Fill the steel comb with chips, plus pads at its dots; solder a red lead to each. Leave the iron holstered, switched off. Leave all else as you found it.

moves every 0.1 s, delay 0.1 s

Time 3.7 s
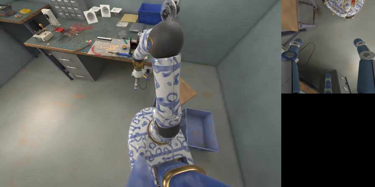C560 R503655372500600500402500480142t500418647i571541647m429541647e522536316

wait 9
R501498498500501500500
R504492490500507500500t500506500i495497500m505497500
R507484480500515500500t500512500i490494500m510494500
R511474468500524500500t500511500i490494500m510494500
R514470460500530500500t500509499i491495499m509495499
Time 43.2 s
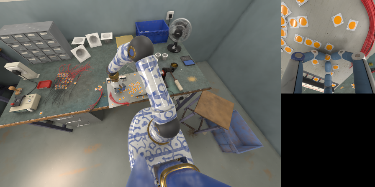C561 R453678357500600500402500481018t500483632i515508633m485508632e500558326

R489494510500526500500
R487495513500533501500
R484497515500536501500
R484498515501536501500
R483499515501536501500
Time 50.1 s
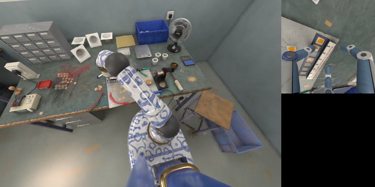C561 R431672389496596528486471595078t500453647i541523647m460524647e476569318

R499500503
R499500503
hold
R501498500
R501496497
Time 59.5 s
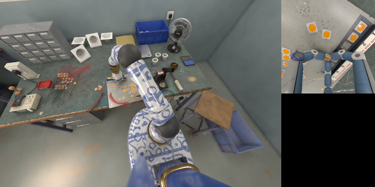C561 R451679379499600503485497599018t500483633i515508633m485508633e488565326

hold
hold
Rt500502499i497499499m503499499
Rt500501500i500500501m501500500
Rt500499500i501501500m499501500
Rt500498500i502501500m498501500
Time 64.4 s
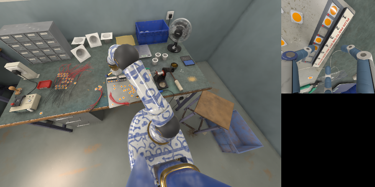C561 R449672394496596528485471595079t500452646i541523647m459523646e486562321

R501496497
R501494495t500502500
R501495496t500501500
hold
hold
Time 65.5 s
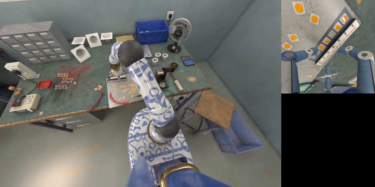C561 R450670388491597523465475590056t500464639i531518638m469518638e492558322

R514502480493465496500i491495497m510494498e529498514
R517506481493465495500i494497499m505497499e523501513
R517510482494464494500t500503499i495497500m505497500e517504512
R516512483496464493500t500505499i496498500e512506510
R513511485497466492500t500504500i499500500m501500500
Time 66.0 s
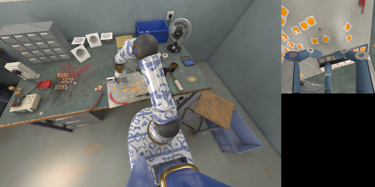C561 R458673377491599506416489553033t500473633i520512633m480511632e505557328

R509509488498471493500t500503499i498499498m502499498
R505507492498478495500t500501500i499499500m501500500
R503504496499488497500i499499500m501499500
Rt500502499i497498499m503498499
Rt500501500i500499500m500499500
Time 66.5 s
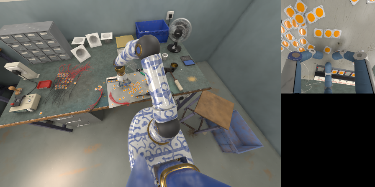C561 R462677371499600500401499512026t500478632i517510632m483510632e506559331

Rt500502500i497498499m503498499
Ri501501501m499501501
Rt500501501
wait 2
R502501494
R504503490
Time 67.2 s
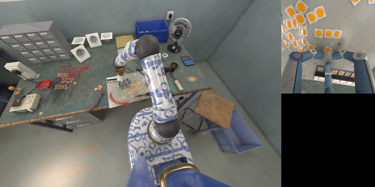C561 R462677371500600500401500511024t500480633i517510632m483510632e506559331

R504503490
R502504493
R501504497
R501505499
R501503500500501500500
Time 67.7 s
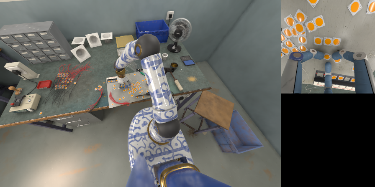C561 R463679367500600500401500511024t500480633i517510632m483510632e506558330

R500501500
hold
Rm499500500
Rt500503500i498499500m502499500
Rt500505500i496498500m504498500
hold
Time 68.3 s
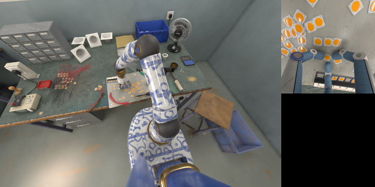C561 R464680367500600500401500511023t500481632i516510632m483510632e506559330

Rt500504500i496498500m504498500
Rt500500499i498499499m502499499
Rt500502497i495497496m505497496
hold
Rt500503498i496498497m504498497
hold
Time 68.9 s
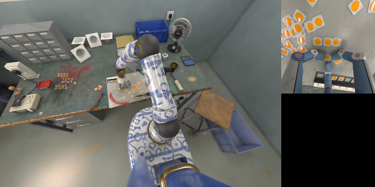C561 R464680367500600500401500511018t500483632i515508632m485508632e506559330

hold
R500497500
R500494500500501500500
R499492502500507500500
R498492504500516501500
R496494508500525501500
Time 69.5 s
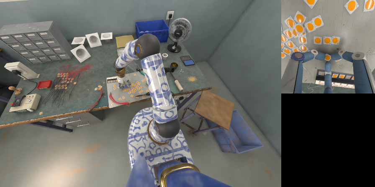C561 R463678368500600500402500518018t500483632i515508632m485508632e506558329

R495495511500532501500
R493497513500535501500
R493498513500535501500
R493500513501535501500
R493501514501535500500
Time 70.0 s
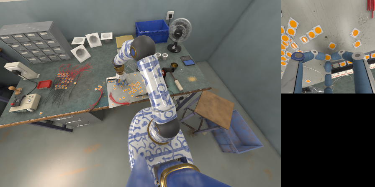C561 R460676374498600501428498569018t500483632i515508632m485508632e502558328

R493503514501535500500
R494505512501534501500
R495507508501528501500
R497506505501521500500
R499504503501512500500
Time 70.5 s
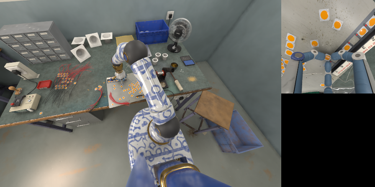C561 R457678380499600503477497597018t500483632i515508632m485508632e494562327

hold
hold
R500500499500500500500
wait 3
R500501500
R500502499
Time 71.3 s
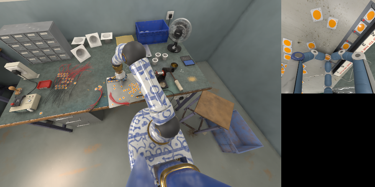C561 R457679380499600504484496599018t500483632i515508632m485508632e493563327

hold
hold
hold
hold
Rt500501500i498499499m502499499
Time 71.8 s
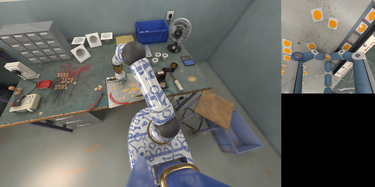C561 R457680380499600504484496599018t500483632i515508632m485508632e493563327

Rt500500499i499500500m501500500
R500498500t500499500i501501500m499501500
R500494499t500498500i502501500m498501500
R500493499
hold
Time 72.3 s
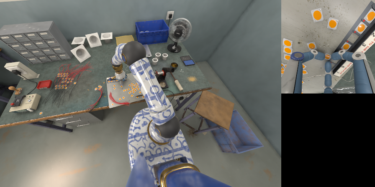C561 R457679380499600504484496599019t500483632i515509632m485509632e493563327

hold
hold
R500498499t500494500i505503500m495503500
R500496499t500488501i510506500m490506500
R500494501502500500500t500486504i513508505m486508505
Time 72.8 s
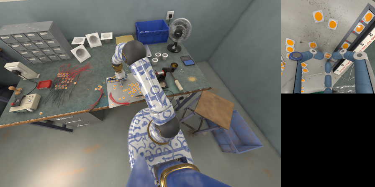C561 R457677379499600504484496599025t500480632i518510632m482510632e493562326

R500494504505500501500t500486508i515509511m485509511
R499494505507500501500t500484513i514508513m486508513
R499495505508500501500i511506509m490506509
R499495506508500501500
R499495506507500501500t500498501
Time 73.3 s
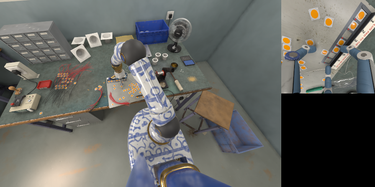C561 R457674382498599514484486598075t500455646i540523646m460523646e493559323

R500495506507500501500
R499495506507500501500t500498499
R499494506507500501500t500499500
R500495506507500501500
R500500503505500501500
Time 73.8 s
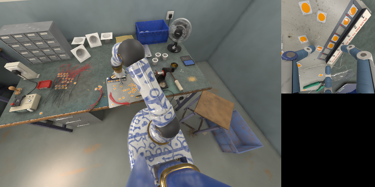C561 R456672385496597526484474595077t500453646i541523647m460523647e491556319

R500504501
R499504500
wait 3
Rt500499500
hold
hold
R500499503
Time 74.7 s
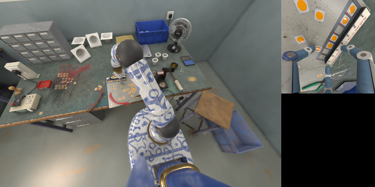C561 R456673386495596529484471594077t500454646i541523647m460523647e490556318

R500499507500499500500
R499499510
R499500510
R499499509
R500500507
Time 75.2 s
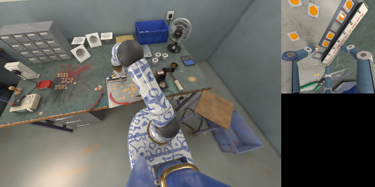C561 R456672390495596529483471594078t500453647i541523647m460523647e490558320

R499500507
R499500507
R499499507
R499499506
R499499505
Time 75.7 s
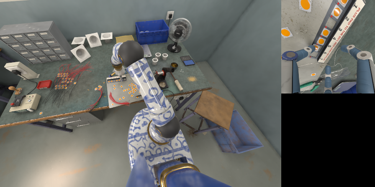C561 R455672393495596529483471594078t500453647i541523647m460523647e490560322

R499499504
R500499503
R500500502
hold
R500499500
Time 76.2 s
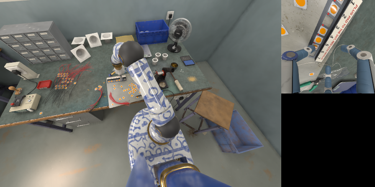C561 R455672395495596529484471594078t500453647i541523647m460523647e490561323

R500496498
R501494495
R501495495
hold
hold
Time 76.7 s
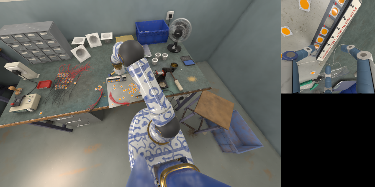C561 R455670394495596529484471594078t500453647i541523647m460523647e491559322

hold
R509500496498509500500t500506497i495497496m505497496
R519500491495520500500t500510492i490495490m510494489
R529500493493531500500t500512489i489494488m511494487
R536502498491538501500t500512489i490494490m510494490
R542505509490542502500t500509494i490494495m509495496
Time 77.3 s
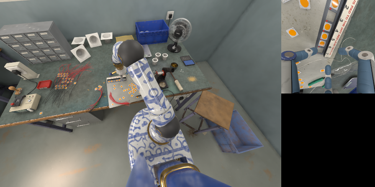C561 R462670391501597524508476597056t500463639i531518638m470517637e490558321

R546508518490543504500t500506497i491495498m509495499
R546511522491542505500i495497499m505497499
R543512519492541506500t500503499i495497499m505497499
R533511512494534506500t500505500
R523508506496526505500t500504500i499500500m501500500
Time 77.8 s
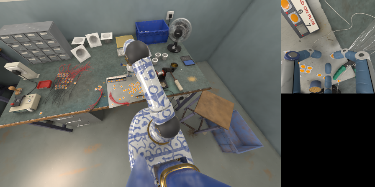C561 R482674397505600505569493572034t500473633i521512633m480512633e497565331

R511505503499514503500t500503499i498499499m502499499
R503502501500505501500t500501500i499500500m501499500
hold
Rt500502499i497498498m503498498
Rt500501500i500500501m500500501
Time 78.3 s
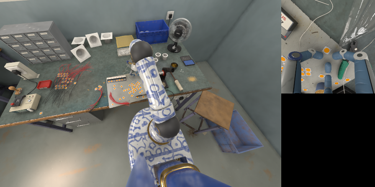C561 R490677400500600500589500546023t500479632i516510631m484509631e500567334

Rt500502499i498498499m503499499
Rt500501501i501500501m499501501
Rt500501501
Ri501501501
hold
R500499500500499500500
R500499500500492500500
R500498500500482500500
R499497500500472500500
R498497501500465500500
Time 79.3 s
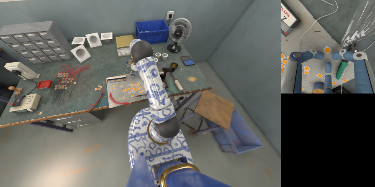C561 R490677400500600500582500557024t500480633i517510632m483510632e501567334

R497497502500462500500
R496498502500462500500
R496498501500462500500
R496499501500461500500
R497499502500461500500
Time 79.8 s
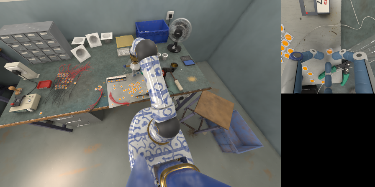C561 R489676400500600500530500595024t500480633i517510632m483510632e505566336

R496499502500462500500
R496499502500462500500
R496500501500461500500
R496500502500461500500
R496500502500462500500
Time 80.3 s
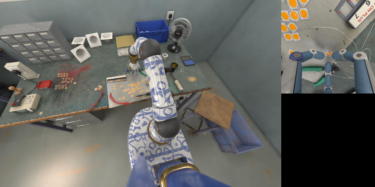C561 R487675401500600500461500592024t500480633i517510632m483510632e510567338

R496500502500462500500
R496500501500461500500
R496500501500461501500
R496501502500462501500
R496501502500462500500
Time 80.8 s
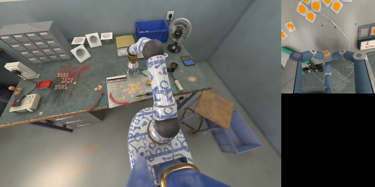C561 R485676402500600500411500545024t500480633i517510632m483510632e514569340

R497501502500462500500e510507506
R497502501500461500500
R498503501500462500500
R497502501500468500500
R499502500500477500500
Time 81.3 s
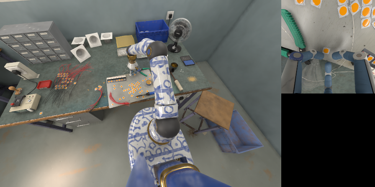C561 R483677403500600500402500478024t500480633i517510632m483510632e518573343

R500501500501487500500
hold
hold
hold
R500500500
hold
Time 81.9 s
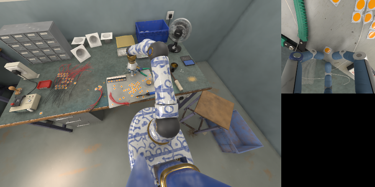C561 R483677403500600500410500457024t500480633i517510632m483510632e520574343

hold
R505502497
R508503494
R509504494
R506504496
R503504498499500500500
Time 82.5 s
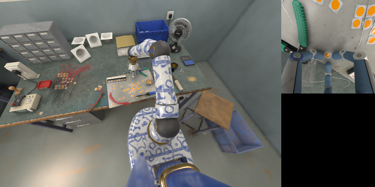C561 R485679401500600500410500457024t500480633i517510632m483510632e521572343

R501504499
hold
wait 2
Rt500503500i498499500m502499500
Rt500505500i496498500m504498500
hold
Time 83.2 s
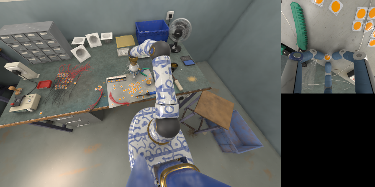C561 R486680401500600500410500457023t500480632i517510632m483510632e522573343

Rt500504500i496498500m504498500
Rt500500499i498499499m502499499
Rt500502498i495497497m504497497
Ri495497496m505497496
Rt500503498
